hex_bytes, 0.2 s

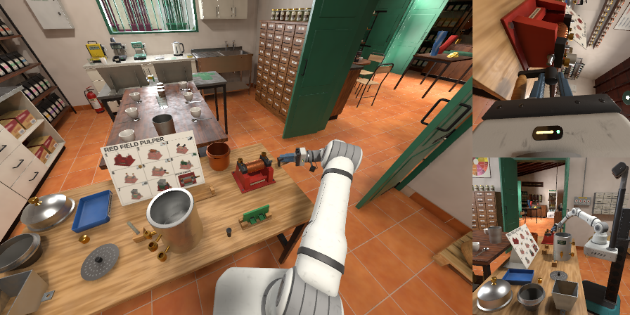R 258 607 678, -97 20 12, -22 -96 -18, 25. Base. Camera 719, 0 66 75, 100 0 0

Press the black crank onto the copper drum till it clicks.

7807528346718719D4FF3800800800
